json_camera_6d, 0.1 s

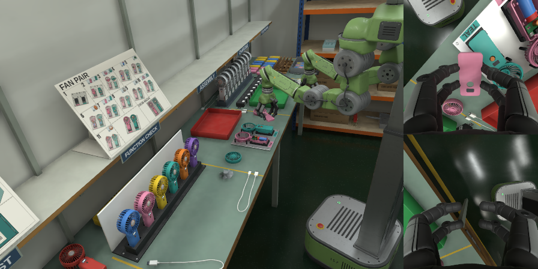R 686 -254 1898, 19 81 56, 60 36 -71, 28, tips 18 -22 130, 18 22 130, -18 22 131, -18 -21 130. L 374 -107 1699, 10 85 52, -93 27 -25, 36, tips 18 25 145, 18 -27 146, -18 -27 146, -18 26 145. Base. Camera 913, -10 -85 -51
{"right": {"position": [0.686, -0.254, 1.898], "rotation": [0.777, -0.472, 0.416, 0.601, 0.358, -0.715], "gripper": 0.028, "thumb": [0.018, -0.022, 0.130], "index": [0.018, 0.022, 0.130], "middle": [-0.018, 0.022, 0.131], "ring": [-0.018, -0.021, 0.130]}, "left": {"position": [0.374, -0.107, 1.699], "rotation": [0.352, 0.463, -0.813, -0.931, 0.266, -0.251], "gripper": 0.036, "thumb": [0.018, 0.025, 0.145], "index": [0.018, -0.027, 0.146], "middle": [-0.018, -0.027, 0.146], "ring": [-0.018, 0.026, 0.145]}, "base": [0.000, 0.000, 0.000]}

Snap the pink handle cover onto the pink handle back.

{"right": {"position": [0.686, -0.254, 1.898], "rotation": [0.777, -0.473, 0.416, 0.601, 0.359, -0.714], "gripper": 0.028, "thumb": [0.018, -0.022, 0.130], "index": [0.018, 0.022, 0.130], "middle": [-0.018, 0.022, 0.130], "ring": [-0.018, -0.022, 0.130]}, "left": {"position": [0.343, -0.077, 1.644], "rotation": [0.632, 0.345, -0.694, -0.768, 0.399, -0.501], "gripper": 0.021, "thumb": [0.018, -0.003, 0.134], "index": [0.018, 0.013, 0.126], "middle": [-0.018, 0.014, 0.126], "ring": [-0.018, -0.013, 0.127]}, "base": [0.000, 0.000, 0.000]}
